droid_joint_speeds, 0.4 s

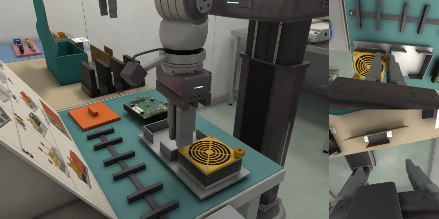R joints 43 10 43 93 0 35 -43, 322 -433 1059, 0 0 -100, 0 -100 0, 94. L joints 15 46 30 78 1 26 159, 477 299 929, 1 0 -100, -9 -100 0, 17. Torso joints 838. Base. Camera 698 618 1173, -46 -77 -45, -85 52 -2

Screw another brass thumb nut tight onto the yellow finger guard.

[0.00, 0.00, 0.00, 0.00, 0.00, 0.00, 0.00, 0.00, 0.00, 0.05, 0.02, -0.02, 0.00, -0.05, 0.00, 0.90, 0.000, 0.000, 0.000, 0.000]
